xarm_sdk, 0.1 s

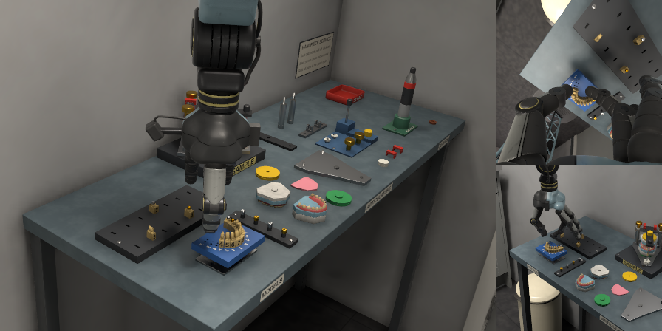R 498 358 91, -1 0 -100, 85 -53 -1, 22, tips 0 -24 175, 30 110 168, 0 21 178, -30 110 168. Camera -159 841 589, 68 -57 -45, -60 -79 9
arm.set_servo_cartesian([497.9, 358.4, 91.0, -179.6, 0.1, 57.7])
arm.set_gripper_position(123)
arm.move_thumb(0.0, -24.0, 175.4)
arm.move_index(30.3, 110.0, 168.2)
arm.move_middle(0.0, 21.3, 177.7)
arm.move_ring(-30.3, 110.3, 167.7)

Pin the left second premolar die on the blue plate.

arm.set_servo_cartesian([526.2, 380.3, 89.7, -179.2, 0.4, 75.7])
arm.set_gripper_position(128)
arm.move_thumb(0.0, -24.5, 176.4)
arm.move_index(30.3, 123.0, 158.2)
arm.move_middle(0.0, 21.4, 177.7)
arm.move_ring(-30.3, 122.3, 158.7)
